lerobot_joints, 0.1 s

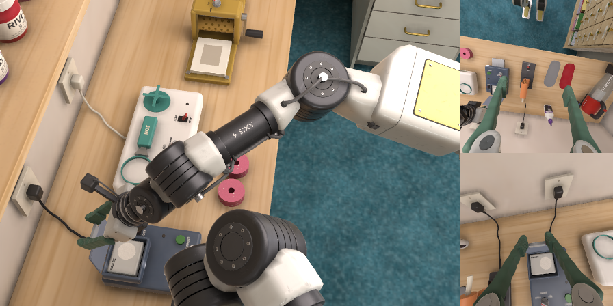R joints 134 4 -109 58 -59 -11 -35, 857 -90 181, 63 0 -78, 0 -100 0, 39. L joints 169 9 -118 80 -84 50 151, 576 136 372, 0 0 -100, 0 100 0, 124. Torso joints 412. Camera 525 336 1222, 7 -53 -85, -99 -15 1
{"right_j1.pos": 133.9, "right_j2.pos": 4.5, "right_j3.pos": -109.4, "right_j4.pos": 58.4, "right_j5.pos": -58.7, "right_j6.pos": -10.9, "right_j7.pos": -34.7, "right_grip.pos": 31, "left_j1.pos": 168.7, "left_j2.pos": 9.1, "left_j3.pos": -117.9, "left_j4.pos": 79.6, "left_j5.pos": -83.8, "left_j6.pos": 49.7, "left_j7.pos": 151.1, "left_grip.pos": 100, "t1.pos": 412.0}

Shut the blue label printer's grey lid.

{"right_j1.pos": 134.2, "right_j2.pos": 4.9, "right_j3.pos": -109.1, "right_j4.pos": 59.9, "right_j5.pos": -59.3, "right_j6.pos": -11.4, "right_j7.pos": -33.9, "right_grip.pos": 24, "left_j1.pos": 168.8, "left_j2.pos": 9.1, "left_j3.pos": -117.8, "left_j4.pos": 79.7, "left_j5.pos": -83.8, "left_j6.pos": 49.7, "left_j7.pos": 151.1, "left_grip.pos": 100, "t1.pos": 412.0}
